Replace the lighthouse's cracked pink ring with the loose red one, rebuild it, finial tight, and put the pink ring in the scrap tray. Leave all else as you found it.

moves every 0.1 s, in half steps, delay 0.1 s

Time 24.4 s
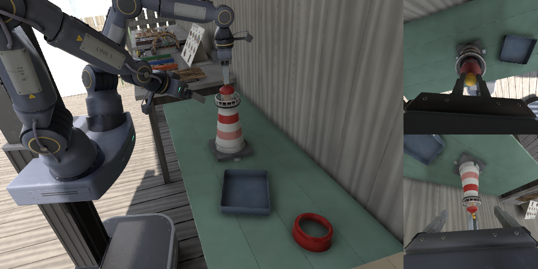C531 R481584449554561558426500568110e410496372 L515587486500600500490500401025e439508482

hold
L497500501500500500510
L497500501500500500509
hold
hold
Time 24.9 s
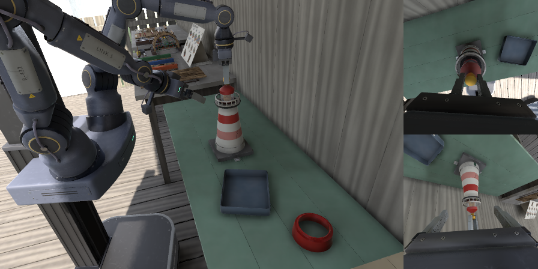C531 R481584449553561558426500568110e410496372 L515587486500600500491500400035e439508481

L497498501500508500500
L497498501500546500500
L499498502500588500500
L500498500501608498500
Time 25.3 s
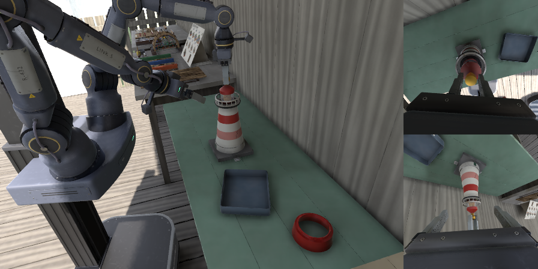C531 R481584449553561558426500568110e410496372 L514587486500600500477500403034e439508482

L498498499501612498500
L496498500500612500500
L497498501500614500500
L497498501500614500500
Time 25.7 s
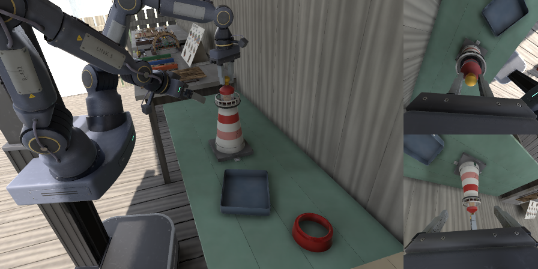C531 R481584449554561558426500568110e410496372 L514587486501600500415501447034e439507489

L498498499500612500500
L497498501500614500500
L497500501500612500500
L497500501500614500500
